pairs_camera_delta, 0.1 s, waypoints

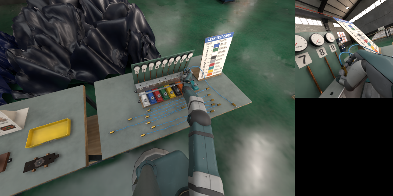R 331 -242 927, -37 -58 73, 86 -51 4, 3, tips 23 36 105, 18 62 107, 6 45 62. Base. Head 70 60. Camera 1565, 0 -50 -87

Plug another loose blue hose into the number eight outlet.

position x=+0 y=+0 z=+1 rotation rx=-0.1 ry=-0.2 rz=+0.3 grip=+4 thumb thumb_x=+0 thumb_y=-4 thumb_z=-1 index index_x=-1 index_y=+3 index_z=-1 middle middle_x=+0 middle_y=-1 middle_z=+0 | base forward=+0 left=+0 turn_left=+0.0 | head pan=-0.7 tilt=-0.2
